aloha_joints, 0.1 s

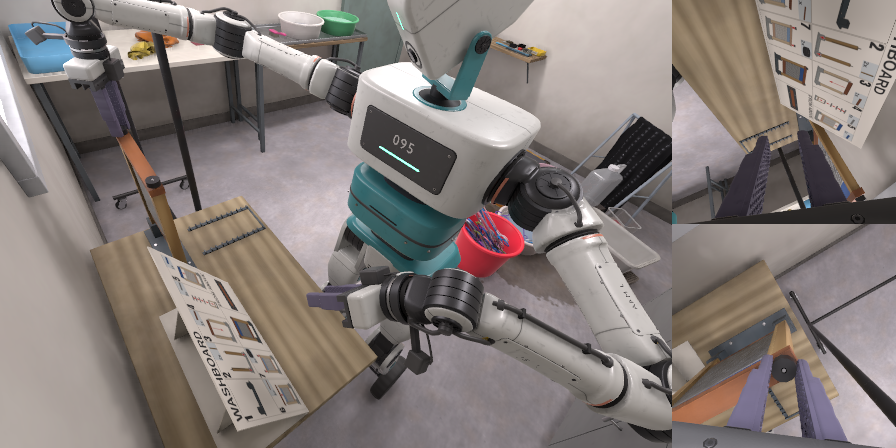R joints 113 64 -102 57 93 -103 -145, 479 -573 381, 0 0 -100, -68 -73 0, 26. L joints 64 59 -61 128 96 -60 139, 384 65 328, 11 -69 -72, 96 -12 26, 32. Torso joints 393. Base. Camera 632 261 832, -55 -44 -71, -71 69 13
[1.123, 1.032, -1.073, 2.227, 1.683, -1.055, 2.429, 0.25, 1.971, 1.121, -1.783, 0.992, 1.631, -1.792, -2.531, 0.21, 0.393, 0.000, 0.000, 0.000]

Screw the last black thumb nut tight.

[1.120, 1.033, -1.075, 2.227, 1.680, -1.052, 2.427, 0.25, 1.973, 1.121, -1.793, 0.992, 1.636, -1.786, -2.072, 0.00, 0.395, 0.000, 0.000, 0.000]
